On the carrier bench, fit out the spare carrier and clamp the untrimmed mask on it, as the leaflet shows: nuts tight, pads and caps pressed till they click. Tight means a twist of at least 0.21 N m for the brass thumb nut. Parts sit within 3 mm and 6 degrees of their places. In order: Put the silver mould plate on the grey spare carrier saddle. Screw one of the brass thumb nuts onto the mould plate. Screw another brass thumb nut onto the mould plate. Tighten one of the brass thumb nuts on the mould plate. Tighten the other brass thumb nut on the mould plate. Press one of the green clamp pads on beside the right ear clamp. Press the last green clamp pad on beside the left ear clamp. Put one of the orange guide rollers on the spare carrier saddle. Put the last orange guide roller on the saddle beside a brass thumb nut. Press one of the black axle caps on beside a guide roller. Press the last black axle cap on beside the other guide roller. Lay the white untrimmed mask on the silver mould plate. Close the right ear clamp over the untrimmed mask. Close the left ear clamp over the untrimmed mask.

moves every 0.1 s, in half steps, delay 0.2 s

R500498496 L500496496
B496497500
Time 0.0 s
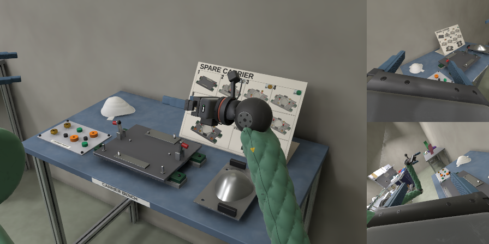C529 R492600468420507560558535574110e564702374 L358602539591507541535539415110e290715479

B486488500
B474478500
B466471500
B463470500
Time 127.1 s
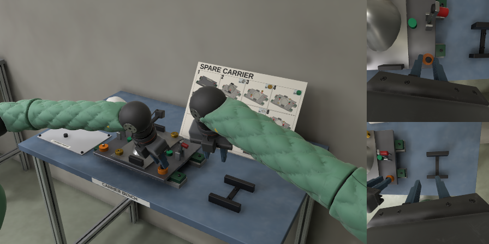C529 R518640458514592537593500464037e584608338 L478661484529591529572500431026e341629500

L410490563500482500500
L405502567500484500500
L407504567500484502500
L409502565500484502500
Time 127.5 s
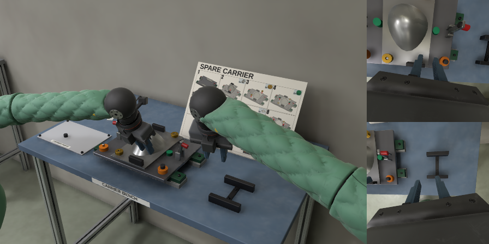C529 R518640458514592537593500464037e584608337 L462657496525591533580499440026e324629496

L410502563502484500500e425508473
L410502563502484500500e423506470
L407502565500484500500
L407502565500484500500
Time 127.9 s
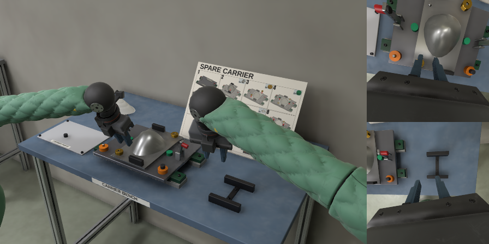C529 R518641458514592537593500464037e584608337 L443658510521591535586500450026e306631490

L407504565500484502500
L407502567502482502500
L407502567502482500500e447508469
L407502565500484500500e448502467
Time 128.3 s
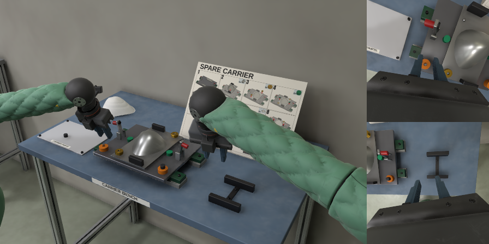C529 R518640458514592537593500464037e584608337 L424659524516591537592500460026e291634482

L408502563500484500500
L410502563500484500500
L407500565502482500500
L405504565502482500500
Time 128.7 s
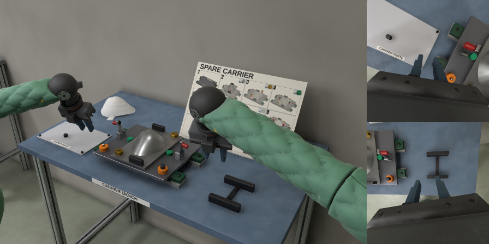C529 R518640458514592537593500464037e584609337 L404660538512591539596500471026e280634475

L412512562500484502500
L425530551500486502500
L447548536502490500500
L472550519
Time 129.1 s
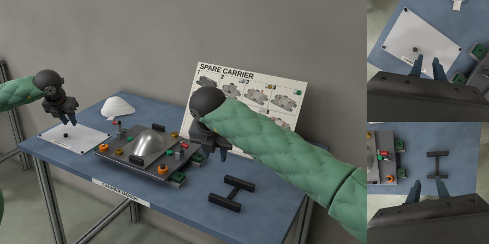C529 R518640458514592537593500464037e584609337 L388662550508591540598500481026e273636470

L489538505e500502498
L498520498
hold
hold
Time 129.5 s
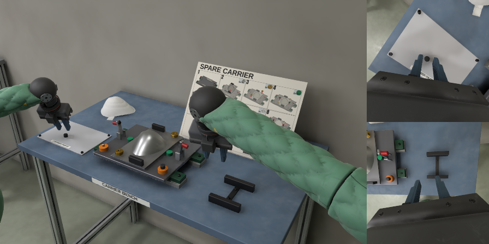C529 R518640458514592537593500464037e584609337 L380672555506591540599500486026e270638467

hold
L502504498
L502512498
L500516496
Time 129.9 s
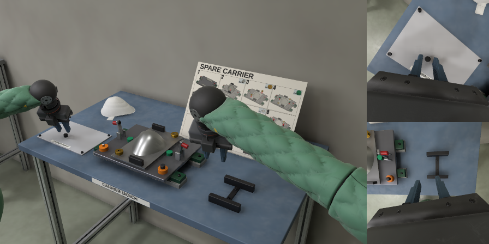C529 R518640458514592537593500464037e585608337 L380673555506591541599500486026e270637467

L500516496
L500514496
L502508498
hold
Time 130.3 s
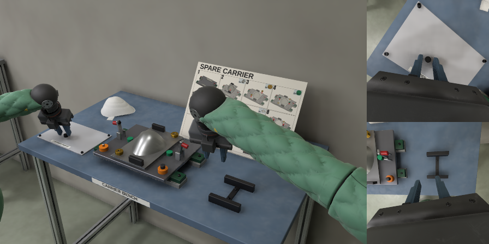C529 R518640458514592537593500464037e585608337 L380677555506591541599500486026e269638467

hold
L500496498500500500482
hold
hold
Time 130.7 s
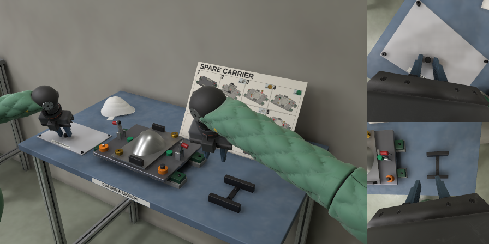C529 R518640458514592537593500464037e585608337 L380678555506591540599500486020e270638467

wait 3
L502480496500502500500
L507462491500504500500
L523446479500508500500
L541444463500510500500
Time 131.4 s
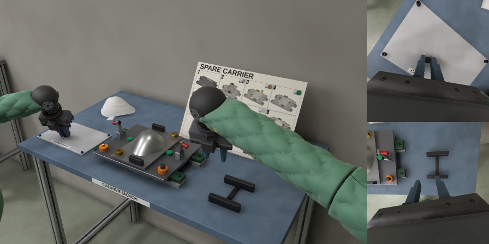C529 R518640458514592537593500464037e585608337 L381677555506591540599500485015e270638467

L561454447500512500500
L575466435500512500500
L581474429500512500500e544492534
L581474429500512500500e544488534
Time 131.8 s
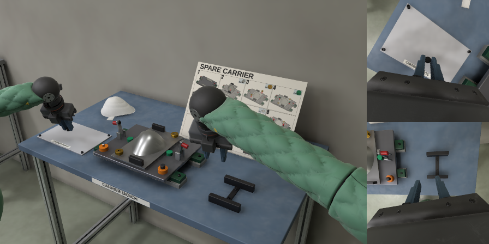C529 R518640458514592537593500464037e585608337 L390667547509591540597500478015e274637471

L581474429500514500500
L581476429500512500500
L581476429500512500500
L581476429498512500500
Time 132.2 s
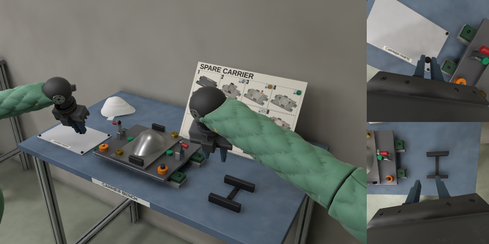C529 R518641458514592537593500464037e584609337 L405663535512591539595500470015e280635475

L572480436498512500500
L561486445500510500500e553492531
L541502463500506500500e536496521
L521514478e519498510
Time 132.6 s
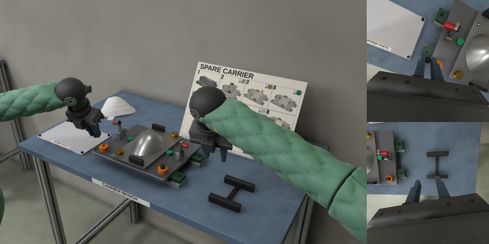C529 R518641458514592537593500464037e584608337 L422659520516591537592500461015e292633483

L505514491e509506505
L502500498e505504505
L500496498e507502505
Le509506505
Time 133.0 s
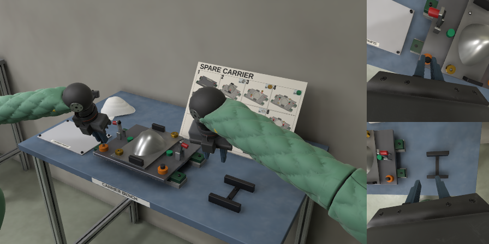C529 R518640458514592537593500464037e584608337 L427661516516591537592500460015e294632484

hold
hold
L500500498
L500502496
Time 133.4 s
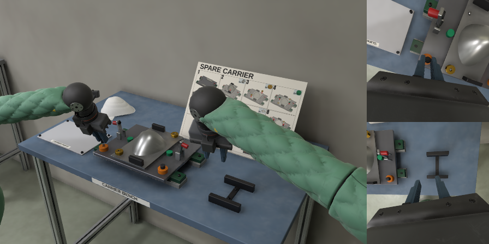C529 R518640458514592537593500464037e584608337 L427661516516591537592500460015e294633484

L500504496
L500506496
L500508498
L500506498
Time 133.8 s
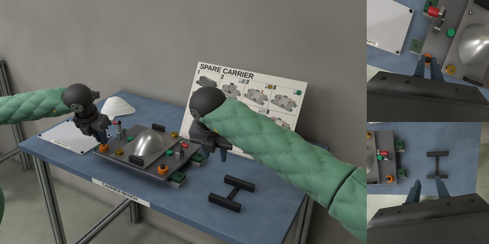C529 R518640458514592537593500464037e584608337 L427662516516591537592500460015e294633484

L500506498
L500506498
hold
hold
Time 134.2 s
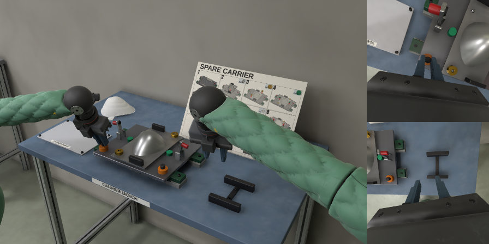C529 R518640458514592537593500464037e584608337 L427664516516591537592500460015e294634484

L500502498
L500506498
L500510498
L500514498
L500514498
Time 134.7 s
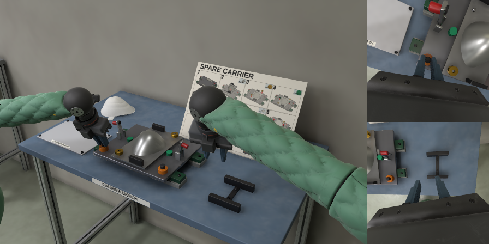C529 R518640458514592537593500464037e584608337 L427665516517591537592500460015e293634484

hold
hold
L500506498
L500500498498500502511
hold
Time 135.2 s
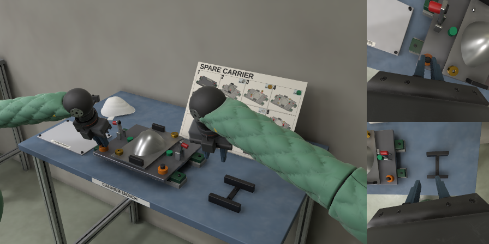C529 R518640458514592537593500464037e584608338 L427665516517591538592500460015e293634484

hold
hold
L500492496
L500478496498500500500
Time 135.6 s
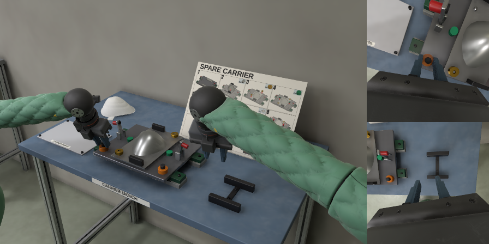C529 R518641459514592537593500464037e584608337 L427666517516591537592500460026e294635484

L500460500496498501500
L499440510492494503500
L495428526489490505514
L492432551485490504500e536478517
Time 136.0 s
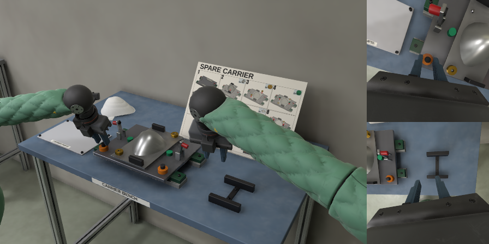C529 R518640458514592537593500464037e584608337 L426661517515592535592500461026e295633485

L491448575483490504500e536478517
L489472593485490504500
L486490599487490504500
L486500599487490504500
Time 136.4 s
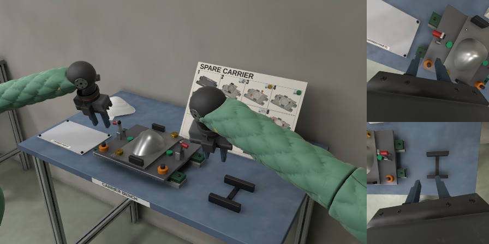C529 R518640458514592537593500464037e584608337 L425650527511596527594498467040e299629487

L488500599489490505500
L490500601489490505500
L488498601489492505500
L488498599490492503500
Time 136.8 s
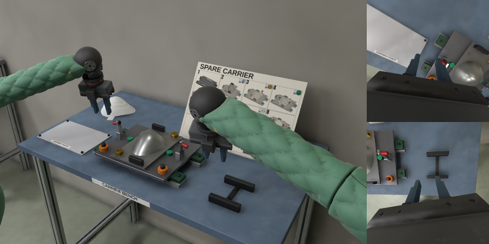C529 R518640458514592537593500464037e584608337 L422649548507598518596498473040e306628490

L488500599490490503500
L488504599489490505500e580490524
L488508595489492505500
L489524591489492505500
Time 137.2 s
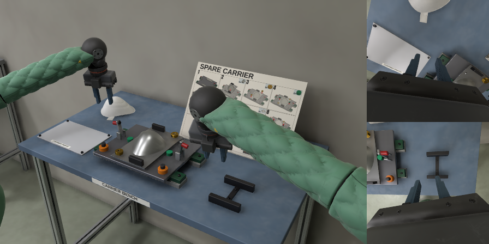C529 R518640458514592537593500464037e584608337 L419650572503600508598499481040e320627495

L490548579492492503500
L493568556496494503500
L494572532
L499558512
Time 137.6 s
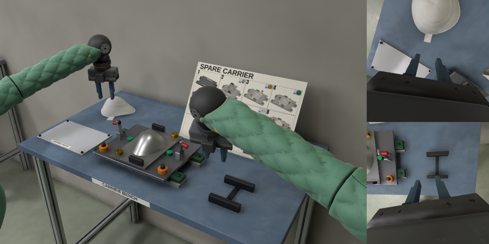C529 R518640458514592537593500464037e584608337 L417657590501600500599499486040e333628498

L500540502
L500516496
L500504496
hold
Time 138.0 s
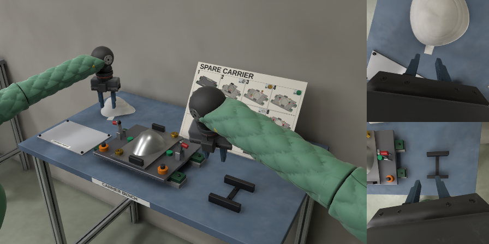C529 R518640458514592537593500464037e584608337 L417669593500600500599500487040e333632498

hold
L502508498
L502520498
L502530498
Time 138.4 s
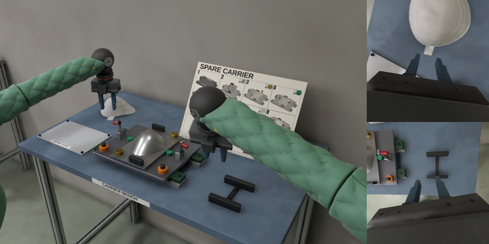C529 R518640458514592537593500464037e584608337 L417670593500600500599500487040e333632498

L500534498500502498500
L502536496
L500534498
L502522498
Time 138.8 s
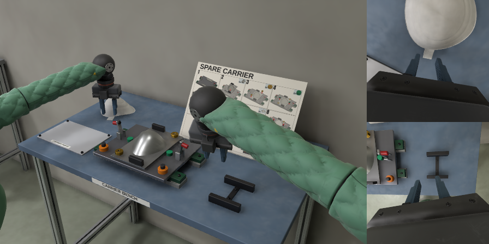C529 R518640458514592537593500464037e584608337 L417676593500600500599500486040e333634499

L500514498
hold
hold
L500498496500500500480
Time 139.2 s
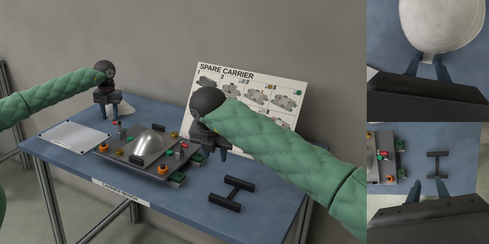C529 R518640458514592537593500464037e584608337 L417681593500600500599500486040e332637498

hold
hold
hold
hold
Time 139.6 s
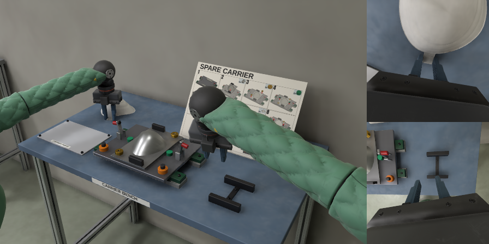C529 R518640458514592537593500464037e584608337 L417681593500600500599500486025e332637498

L500496498500500500493
L500496498500500500504
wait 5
R500494498500496500495 L496484498500508500500
R500492500500492500500 L492468497500516500500
R497494506502488500500 L487448494500524500500
R495498509502486500500 L485438490502530500500
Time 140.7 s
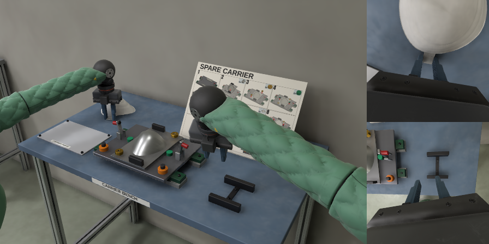C529 R518640459513592537594500467032e584608337 L416679593500600500598500481025e332636498

R494502515502480500500 L486436480502536500500
R494502519502476500500 L492444471500540500500
R493504521504476502500 L499456460498540500500
R493504523504474502500 L504462450500540500500
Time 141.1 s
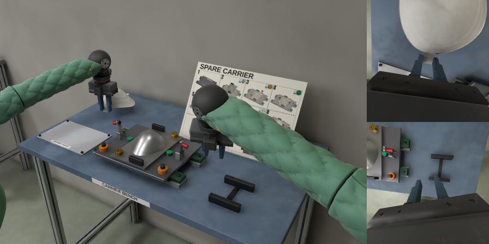C529 R517640462509591540597501477032e585610338 L414669591500600501592500461025e329633498

R493502523504474500500 L507470444500540500500
R491502523502474500500 L509470445500540500500e490492497
R491504523502474500500 L513472443498540500500
R493504521504474500500 L515472445498538500500
